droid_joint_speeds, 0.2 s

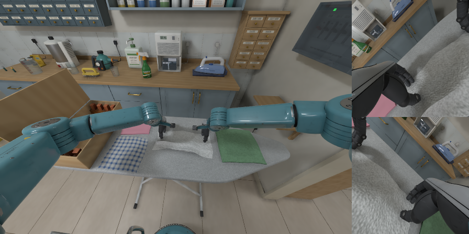R joints 97 24 -117 94 57 -57 86, 534 -104 897, -14 0 -99, 99 0 -14, 31, tips 15 24 125, 21 69 125, 4 70 125. L joints 73 31 -83 94 44 -75 68, 535 122 897, -15 0 -99, -99 -1 15, 32, tips 15 -23 124, 21 -70 125, 4 -70 125. Torso joints 336. Base. Head 6 43. Camera 140 8 1397, 73 7 -68, 10 -99 0

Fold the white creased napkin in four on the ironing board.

[-0.01, -0.03, -0.09, -0.02, -0.26, 0.10, 0.20, 0.64, 0.000, 0.000, 0.000, 0.004, 0.005, 0.001, 0.000, 0.000, 0.000, -0.07, 0.03, -0.03, 0.04, -0.30, 0.16, 0.12, 0.63, 0.000, 0.000, 0.000, -0.001, -0.009, 0.001, 0.000, -0.006, 0.001, 0.007, 0.000, 0.000, 0.00, 0.00, 0.00]
